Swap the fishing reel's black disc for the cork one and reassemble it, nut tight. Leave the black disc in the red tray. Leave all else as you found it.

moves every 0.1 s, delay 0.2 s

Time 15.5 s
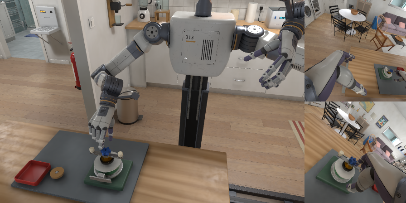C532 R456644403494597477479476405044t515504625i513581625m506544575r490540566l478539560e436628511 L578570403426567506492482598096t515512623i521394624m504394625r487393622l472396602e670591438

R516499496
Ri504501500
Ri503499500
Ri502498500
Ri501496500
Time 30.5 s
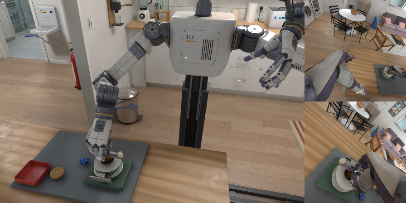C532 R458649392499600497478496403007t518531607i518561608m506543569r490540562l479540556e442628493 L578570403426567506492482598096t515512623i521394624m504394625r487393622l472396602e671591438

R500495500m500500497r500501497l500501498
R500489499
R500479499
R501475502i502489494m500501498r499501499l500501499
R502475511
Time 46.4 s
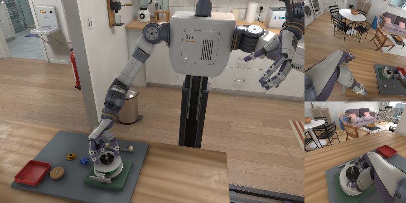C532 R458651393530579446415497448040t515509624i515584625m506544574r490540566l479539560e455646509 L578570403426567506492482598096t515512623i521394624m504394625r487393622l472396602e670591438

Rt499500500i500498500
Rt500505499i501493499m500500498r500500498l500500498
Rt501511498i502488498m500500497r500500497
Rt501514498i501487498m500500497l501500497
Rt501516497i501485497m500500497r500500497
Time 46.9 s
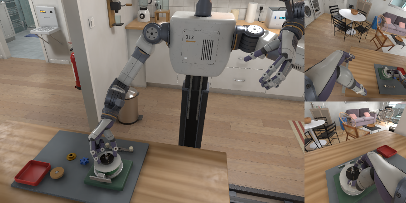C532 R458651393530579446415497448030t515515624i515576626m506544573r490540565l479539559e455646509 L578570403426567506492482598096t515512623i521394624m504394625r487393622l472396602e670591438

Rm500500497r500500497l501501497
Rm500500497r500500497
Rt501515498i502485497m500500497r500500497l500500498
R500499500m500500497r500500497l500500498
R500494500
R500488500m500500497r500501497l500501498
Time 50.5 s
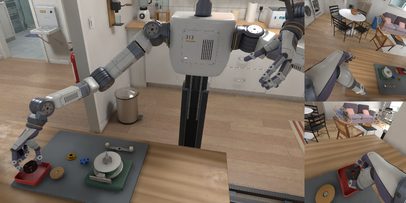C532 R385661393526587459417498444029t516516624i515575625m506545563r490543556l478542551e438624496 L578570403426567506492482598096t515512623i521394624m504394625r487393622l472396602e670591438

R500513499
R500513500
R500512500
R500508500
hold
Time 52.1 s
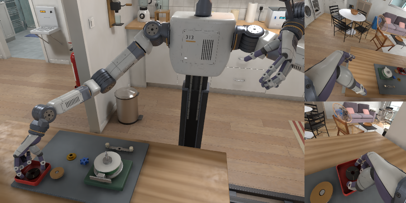C532 R385669392526587459417498444039t516509625i515583625m506544568r490542560l478540555e440626494 L578570403426567506492482598096t515512623i521394624m504394625r487393622l472396602e670591438

R500499500m500499504r500500502l500500502
R500489500r500500502
R502478500t499501500m500500501r500500502
R514472501498501499500t500502500r500500502l501500501
R529476503497502498500e498509524
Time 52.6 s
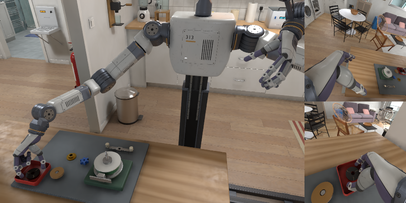C532 R385666392526587459417498444040t515508625i515583625m506543574r490541564l478540558e440626495 L578570403426567507492482598096t515512623i521394624m504394625r487393622l472396602e670591438

R541488504496502498500r500499501
R546497504496502497500
R542504502496501497500
R531504501497501498500
R517503501
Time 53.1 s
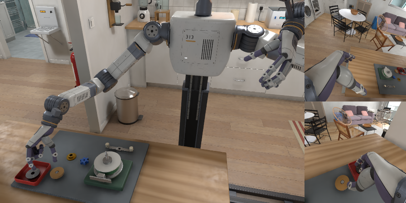C532 R401659394527584453415498447038t515510625i515583625m506544574r490540566l479540559e440631505 L578570403426567507492482598096t515512623i521394624m504394625r487393622l472396602e671591438

hold
hold
hold
hold
R503508494t500499500i500502500
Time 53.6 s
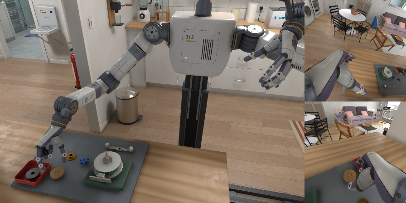C532 R407660394527583451415497448038t515510625i515583625m506544574r490540566l479540559e442635508 L578570403426567506492482598096t515512623i521394624m504394625r487393622l472396602e671591438

R506517490
R506522491500500499500
R503520496t500499500
R501512499
hold
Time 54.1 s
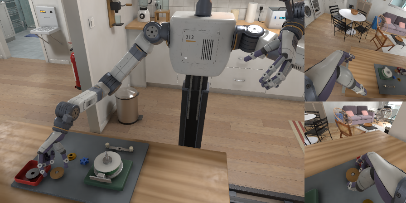C532 R409666391528583451415498448040t515510625i515585625m506544574r490540566l479540559e445636506 L578570403426567506492482598096t515512623i521394624m504394625r487393622l472396602e671591438

R500501500
hold
hold
hold
Rt500505500i500494500
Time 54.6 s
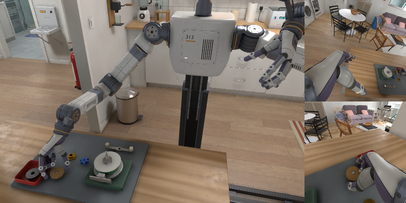C532 R409668391528583451415498448040t515509625i515585625m506544574r490540566l479540559e445637505 L578570403426567506492482598096t515512623i521394624m504394625r487393622l472396602e671591438

Rt500511500i500488500
Rt500511500i500488500
Rt500510500i500493500
Rt501501499i501496499
Rt501506499i501490499m500500498r500500498l500500499
Rt501512498i502485497m500500497r500500497l500500497
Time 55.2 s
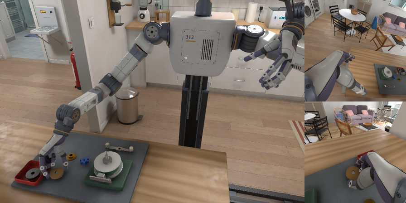C532 R409668391528583451415498448030t515516625i515577626m506544574r490540566l479540559e445637505 L578570403426567507492482598096t515512623i521394624m504394625r487393622l472396602e671591438

Rt500514498m500500497r500500497
Rt501517497i502485497m500500497r500500497
Rm500500497r500500497l501501498
Rm500500497r500500497l501501498
Rt501515498m500500497r500500497l501501498
Rm500500497r500500497l500500498
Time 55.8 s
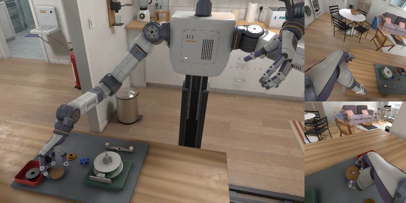C532 R409668391528583451415498448029t515516624i516575625m506544570r490540562l479540556e445637505 L578570403426567507492482598096t515512623i521394624m504394625r487393622l472396602e671591438

hold
R500495500i501485497m500500497r500501498l500500498
R500488500
R500476500
R500464500m500501498r499501499l500501499
R500453500
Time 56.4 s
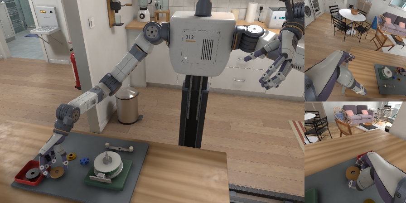C532 R409665391528583451415498448029t515515624i515575625m506544564r491541557l479541552e445636505 L578570403426567507492482598096t515512623i521394624m504394625r487393622l472396602e671591438

R502445500
R510443500r500501499
R522447500e491488495
R537462501
R550481501
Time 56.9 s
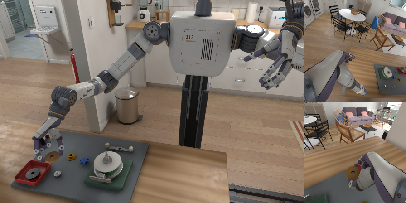C532 R410644391528583451415498448030t515515624i515575625m506545562r490542557l478542551e441631504 L578570403426567507492482598096t515512623i521394624m504394625r487393622l472396602e671591438

R559498501
R562505501
R561507501
R560508501
R555507501
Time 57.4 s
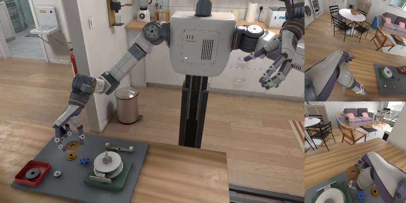C532 R433635392527583451415498448030t515515624i515575625m506545562r490542556l478542551e444634503 L578570403426567507492482598096t515512623i521394624m504394625r487393622l472396602e671591438

R545506501e514511494
R530503500e508506495
R514501500
R504500500
hold
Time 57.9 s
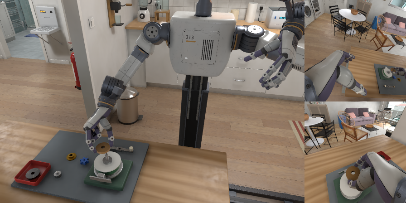C532 R458638393528583451415498448030t515515624i515575625m506545562r490542556l478542551e452641501 L578570403426567506492482598096t515512623i521394624m504394625r487393622l472396602e670591438

hold
R499508500
R499515500
R500520500
R500518500
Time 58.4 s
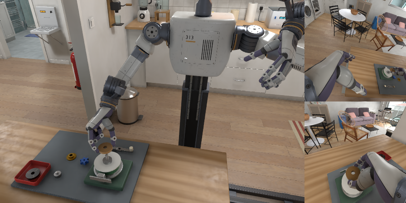C532 R458639393528583451415498448030t515515624i515575625m506545562r490542556l478542551e452641501 L578570403426567506492482598096t515512623i521394624m504394625r487393622l472396602e670591438

R500517500
R500516500
R500517500
R500516500
R500511500
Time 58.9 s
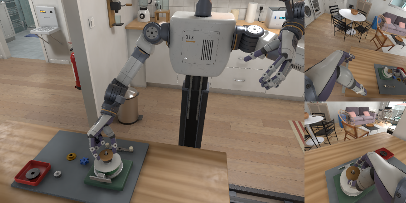C532 R458648393528583451415498448030t515515624i515575625m506545562r490542556l478542551e454644505 L578570403426567507492482598096t515512623i521394624m504394625r487393622l472396602e670591438

hold
hold
Rt502515498i501486498r500501500
Rt502511500i501492500m500500501
Rt501498502i500506502m500499504r500500501
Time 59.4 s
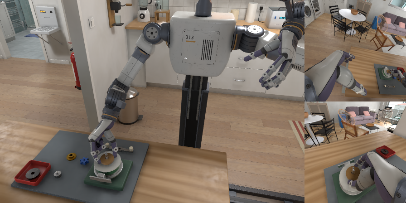C532 R458652393528583451415498448030t515515624i515575625m506545562r490542556l478542551e455645506 L578570403426567506492482598096t515512623i521394624m504394625r487393622l472396602e670591438

Rt500486502i500520501m500498507r500499502l500499501
Rt499474498i500525498m500498508r500498506l501499503
Rt499478497m500499507r500497506l501497506
Rt500485497i501512497m500501505r500499507l501498507
hold
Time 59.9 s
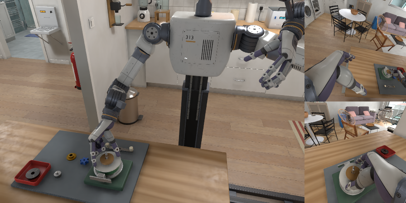C532 R458652393528583451415498448062t515494625i515599625m506542571r490540561l479540554e455645506 L578570403426567507492482598096t515512623i521394624m504394625r487393622l472396602e670591438

Ri500504499r500500502
Rr500500501
R500498500t499508501i499492501
R500488500501499501500t500516501i500482499
R498475501501498502500t500516498i500484497
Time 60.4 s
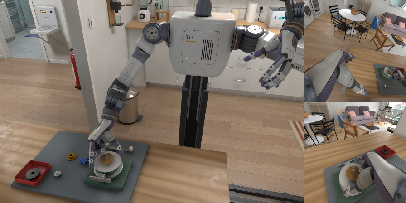C532 R458652393528583451415498448069t515489623i515604624m506544574r490540566l479539559e455645506 L578570403426567506492482598096t515512623i521394624m504394625r487393622l472396602e670591438

R488467505504495504500t500513493i500486488
R475469512506491507500t500512485i501488484e470474501
R461480519509488509500t500510485i501489487
R452492523509486511500t501511489i501490494
R448500525510485511500t501512495i501491499
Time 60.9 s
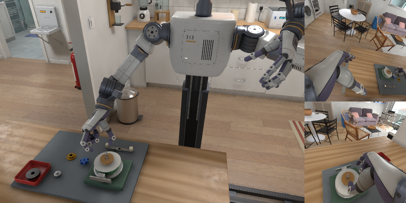C532 R452640396526587458420495441034t516512614i516578610m506544574r490540566l479539559e449640504 L578570403426567507492482598096t515512623i521394624m504394625r487393622l472396602e670591438

R449501525510485511500i500495500
R450502524510486511500t500503500i500497500
R451504523509486511500t500499500i500499500
R458515520509485511500t500499500
R467528516510485511500t500498500i500499500
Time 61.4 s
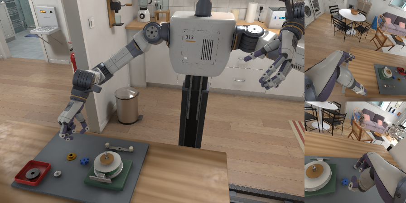C532 R425641409515597481439493421017t516524606i517568608m506544574r490540566l479539559e432623517 L578570403426567507492482598096t515512623i521394624m504394625r487393622l472396602e671591438

R479544510509487510500t500502499i500496499m500500499r500500499
R489552505508489509500t500501500i500499500m499500500r499500500
R497549501506491507500t501504499i501497499m500500499r500500499l500501499
R500537500505493506500t501501501i500502501m500500501r500500501l500500501
R501522500l500500501
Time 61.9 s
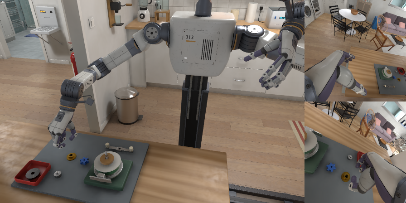C532 R414660414502600496458497409015t517525606i518566607m506544573r490540565l479539559e431622520 L578570403426567506492482598096t515512623i521394624m504394625r487393622l472396602e671591438

R501510500501498502500
hold
hold
R500500500
R500504500
R499513500
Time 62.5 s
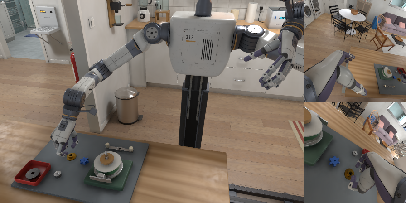C532 R415665414499600498462498408015t517526607i517568608m506544574r490540566l479539560e432624520 L578570403426567506492482598096t515512623i521394624m504394625r487393622l472396602e671591438

R500520499
R500521499
R500515500
R499507500
R500502500
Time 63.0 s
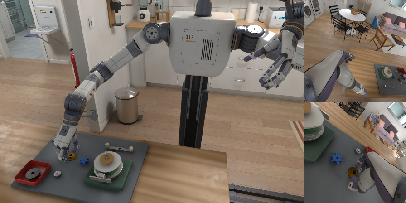C532 R415673414499600499462498408015t517526607i517568608m506544574r490540566l479539560e434626520 L578570403426567507492482598096t515512623i521394624m504394625r487393622l472396602e671591438

R500500500
hold
Rt500505500i500495500
Rt500511500
Ri500495500
Rt500499499i500499499
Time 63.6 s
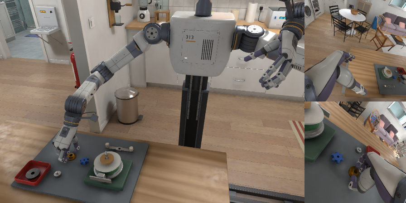C532 R414673414499600498462498408012t517528607i517566608m506544574r490540566l479539560e434626520 L578570403426567506492482598096t515512623i521394624m504394625r487393622l472396602e671591438

Rt500498497i501495497m500500499r500500499l500500499
Rt501502496i502491495m500500497r500500497l500500497
Rt501508496i502490496l501500497
Ri501493497m500500497r500500497
Rt501509497i501491497m500500497r500500497l501501497
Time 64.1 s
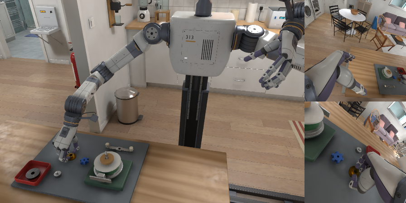C532 R414673414499600498462498408009t518529606i518563607m506544572r490540564l479539557e434626520 L578570403426567507492482598096t515512623i521394624m504394625r487393622l472396602e671591438

Rm500500497r500500497
Rt501509496m500500497r500500497l500500498
Rm500500497r500500497l500500498
hold
R500496500m500500497r500501497l500501498
R500489500
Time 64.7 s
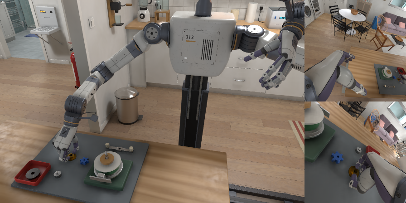C532 R414673414499600498462498408009t518530607i518563608m506544567r490540559l479540554e434626520 L578570403426567506492482598096t515512623i521394624m504394625r487393622l472396602e671591438

R500477500
R500465500m500501498r499501499l500501499
R500453500
R501445499
R506441497r500502499
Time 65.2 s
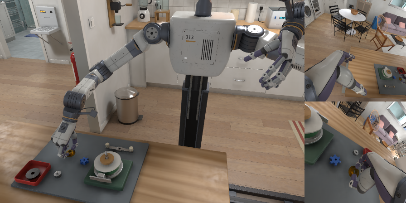C532 R414664414499600498462498408009t518530607i518563608m506544564r490541557l478541552e431622520 L578570403426567507492482598096t515512623i521394624m504394625r487393622l472396602e671591438

R516444492
R529455485
R543475478
R552492473
R555502471
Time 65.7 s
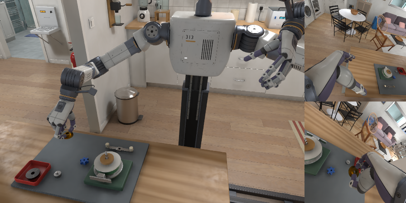C532 R422639410499600498462498408009t518530607i518563608m506545563r490543556l478541551e429618511 L578570403426567506492482598096t515512623i521394624m504394625r487393622l472396602e671591438

R556504471
R555505472500500499500
R551504474
R542503478
R528502485
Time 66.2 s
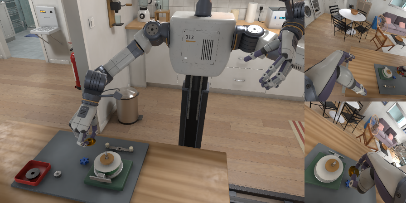C532 R445639399499600498462498408009t518530607i518563608m506545563r490543556l478541551e437624497 L578570403426567507492482598096t515512623i521394624m504394625r487393622l472396602e670591438

R514501493
hold
hold
hold
R499507501
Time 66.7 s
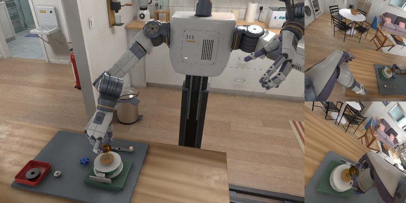C532 R458640392500600498461498408009t518530607i518563608m506545563r490543556l478541551e444626488 L578570403426567507492482598096t515512623i521394624m504394625r487393622l472396602e671591438

R499513501
R499517501
R500515500
R500515500e499502505
R501514500
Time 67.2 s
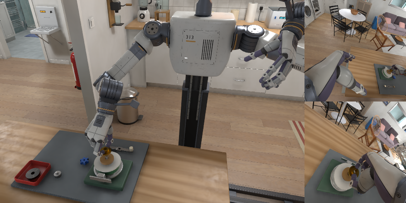C532 R458644392500600498461498408009t518530607i518563608m506545563r490543556l478541551e444627490 L578570403426567507492482598096t515512623i521394624m504394625r487393622l472396602e671591438

R500514500
R500513500
R500509500
hold
R500501500
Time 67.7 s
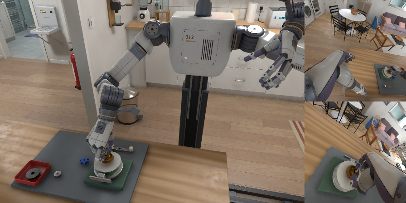C532 R458651392500600498462498408009t518530607i518563608m506545563r490543556l478541551e444629492 L578570403426567507492482598096t515512623i521394624m504394625r487393622l472396602e671591438

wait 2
Rt500504498i501495498
Rt499500500i500499500
Rt500498500i500502500
Rt500495502i500504500
Rt500493501i499507500m500499503r500499502l500499502
Rt500493501i499507500m500500506r500500504l500499504
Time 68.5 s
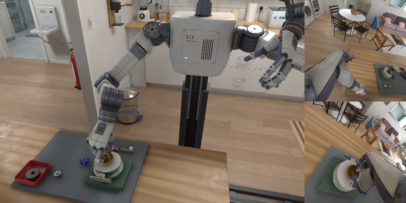C532 R458652392500600498462498408010t517529607i518564608m506545563r490543556l478541551e444629492 L578570403426567506492482598096t515512623i521394624m504394625r487393622l472396602e671591438

Rt499495500m500500506r500499503l500499503
Rt499497499m500500506r500498506l501499505
Ri500499500m500499505
Ri500498500m500499504r500500503l501499504
R500493500r500500502l500500502
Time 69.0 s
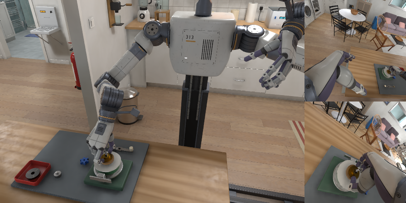C532 R458652392500600499462499408021t517522606i517572608m506544571r490541562l478540556e444629492 L578570403426567506492482598096t515512623i521394624m504394625r487393622l472396602e671591438

R500482500r500500502
R501471506500499501500t500502501m500500501l500500501
R503468517500498501500
R506473532499496500500t500503500
R507486544499495500500
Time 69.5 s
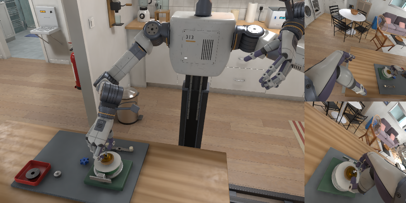C532 R458645394499600499462498407019t517522607i517570608m506543574r490541565l478539559e442627492 L578570403426567507492482598096t515512623i521394624m504394625r487393622l472396602e671591438

R509498553500494500500
R509506554500494500500
R508517547500494500500
R507532536500494500500
R505544523500495500500
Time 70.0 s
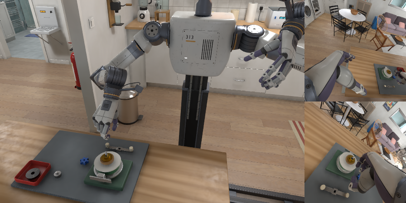C532 R461640413499600497469497405017t517524606i517570608m506543574r490541566l479539560e436626507 L578570403426567507492482598096t515512623i521394624m504394625r487393622l472396602e671591438

R502550511
R500548504500498499500
R500539500500498500500
R500526500
R501512500
